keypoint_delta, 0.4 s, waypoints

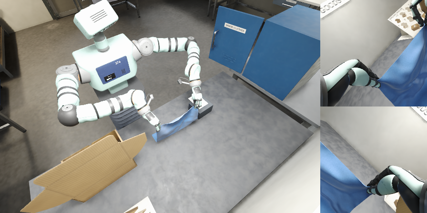R -64 730 415, 19 98 -10, 56 -19 -80, 0, tips 12 35 105, 18 43 106, 3 41 105. L 147 732 547, -4 97 -25, -32 22 92, 0, tips 11 -33 106, 17 -42 105, 3 -41 106. Base. Camera 925, -6 79 61, 100 7 0

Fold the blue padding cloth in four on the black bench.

R514522480498501499498501499t502514495i499492497m501496498 L511522479504501503504501503t503482495i499510496m501506497 B500500500
